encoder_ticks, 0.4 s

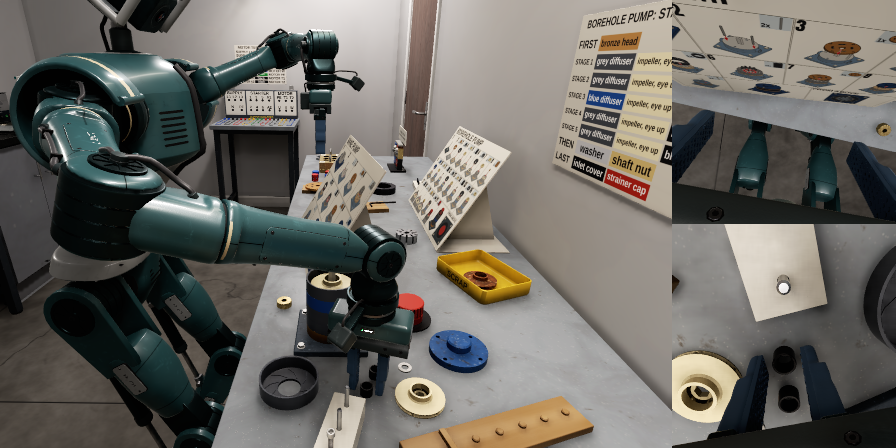R joints 77 59 -97 84 -95 72 -47, 482 -382 23, -1 0 -100, -95 30 1, 28. L joints 116 33 -99 107 -68 89 -108, 404 101 280, 0 0 -100, 0 -100 0, 110. Torso joints 414. Base. Camera 425 -850 457, 2 93 -37, 100 -1 1
2925,2725,947,3001,972,2868,1511,28,3366,2424,927,3266,1277,3065,823,110,414,0,0,2048

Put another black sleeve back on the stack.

2924,2725,947,3000,972,2867,1511,15,3366,2424,927,3266,1277,3065,823,110,414,0,0,2048
